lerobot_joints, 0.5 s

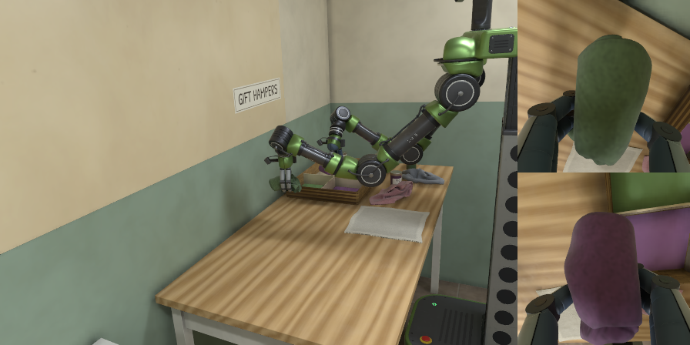R joints -18 29 98 41 -104 129, 570 24 952, 0 5 -100, -3 -100 -5, 24, tips 0 -21 145, 12 20 146, -12 21 146. L joints 15 39 79 47 -108 111, 677 290 951, 3 -7 -100, 29 -95 7, 25, tips 0 21 145, 12 -21 147, -12 -21 146. Torso joints 568. Base. Camera -27 1699 1500, 49 -82 -29, -87 -49 -8
{"right_j1.pos": -18.4, "right_j2.pos": 28.8, "right_j3.pos": 97.8, "right_j4.pos": 41.4, "right_j5.pos": -104.3, "right_j6.pos": 128.8, "right_grip.pos": 19, "right_thumb_x.pos": 0.0, "right_thumb_y.pos": -20.7, "right_thumb_z.pos": 144.9, "right_index_x.pos": 11.5, "right_index_y.pos": 20.3, "right_index_z.pos": 146.4, "right_middle_x.pos": -11.5, "right_middle_y.pos": 21.0, "right_middle_z.pos": 146.1, "left_j1.pos": 14.9, "left_j2.pos": 39.3, "left_j3.pos": 78.6, "left_j4.pos": 47.1, "left_j5.pos": -108.0, "left_j6.pos": 111.0, "left_grip.pos": 20, "left_thumb_x.pos": 0.0, "left_thumb_y.pos": 20.9, "left_thumb_z.pos": 145.1, "left_index_x.pos": 11.5, "left_index_y.pos": -21.3, "left_index_z.pos": 147.0, "left_middle_x.pos": -11.5, "left_middle_y.pos": -20.7, "left_middle_z.pos": 146.2, "t1.pos": 567.7, "forward.pos": 0.0, "left.pos": 0.0, "turn_left.pos": 0.0}

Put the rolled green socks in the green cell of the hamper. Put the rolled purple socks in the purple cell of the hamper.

{"right_j1.pos": -18.4, "right_j2.pos": 28.9, "right_j3.pos": 97.7, "right_j4.pos": 41.4, "right_j5.pos": -104.2, "right_j6.pos": 128.8, "right_grip.pos": 18, "right_thumb_x.pos": 0.0, "right_thumb_y.pos": -20.4, "right_thumb_z.pos": 144.7, "right_index_x.pos": 11.5, "right_index_y.pos": 19.7, "right_index_z.pos": 146.3, "right_middle_x.pos": -11.5, "right_middle_y.pos": 20.8, "right_middle_z.pos": 146.0, "left_j1.pos": 15.0, "left_j2.pos": 39.4, "left_j3.pos": 78.4, "left_j4.pos": 47.1, "left_j5.pos": -107.9, "left_j6.pos": 111.0, "left_grip.pos": 18, "left_thumb_x.pos": 0.0, "left_thumb_y.pos": 20.0, "left_thumb_z.pos": 144.9, "left_index_x.pos": 11.5, "left_index_y.pos": -20.1, "left_index_z.pos": 146.8, "left_middle_x.pos": -11.5, "left_middle_y.pos": -20.0, "left_middle_z.pos": 146.1, "t1.pos": 567.7, "forward.pos": 3.7, "left.pos": -36.5, "turn_left.pos": 0.0}
